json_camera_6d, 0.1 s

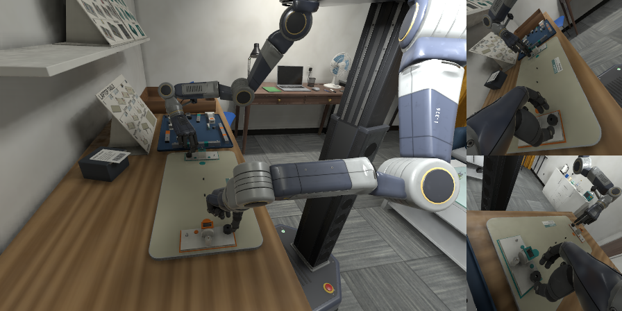R -187 -32 896, -6 86 51, 66 41 -63, 34, tips 15 22 124, 24 72 125, 6 72 125, -10 40 66, -21 39 60. L -11 173 565, -5 86 50, 43 47 -77, 34, tips 15 -22 124, 24 -71 125, 6 -71 125, -10 -40 66, -22 -39 60. Base. Camera 1298, 5 -86 -51
{"right": {"position": [-0.187, -0.032, 0.896], "rotation": [0.753, -0.298, 0.587, 0.656, 0.414, -0.631], "gripper": 0.034, "thumb": [0.015, 0.022, 0.124], "index": [0.024, 0.072, 0.125], "middle": [0.006, 0.072, 0.125], "ring": [-0.010, 0.040, 0.066], "little": [-0.021, 0.039, 0.060]}, "left": {"position": [-0.011, 0.173, 0.565], "rotation": [0.900, -0.180, 0.396, 0.432, 0.472, -0.768], "gripper": 0.034, "thumb": [0.015, -0.022, 0.124], "index": [0.024, -0.071, 0.125], "middle": [0.006, -0.071, 0.125], "ring": [-0.010, -0.040, 0.066], "little": [-0.022, -0.039, 0.060]}, "base": [0.000, 0.000, 0.000]}

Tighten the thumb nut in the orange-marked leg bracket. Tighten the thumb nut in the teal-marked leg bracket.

{"right": {"position": [-0.188, -0.022, 0.903], "rotation": [0.762, -0.292, 0.578, 0.646, 0.419, -0.639], "gripper": 0.035, "thumb": [0.015, 0.022, 0.124], "index": [0.024, 0.072, 0.125], "middle": [0.006, 0.072, 0.125], "ring": [-0.011, 0.040, 0.066], "little": [-0.021, 0.038, 0.059]}, "left": {"position": [-0.011, 0.184, 0.573], "rotation": [0.915, -0.166, 0.368, 0.401, 0.484, -0.778], "gripper": 0.033, "thumb": [0.015, -0.023, 0.125], "index": [0.024, -0.071, 0.126], "middle": [0.006, -0.070, 0.125], "ring": [-0.010, -0.040, 0.067], "little": [-0.021, -0.039, 0.060]}, "base": [0.000, 0.000, 0.000]}
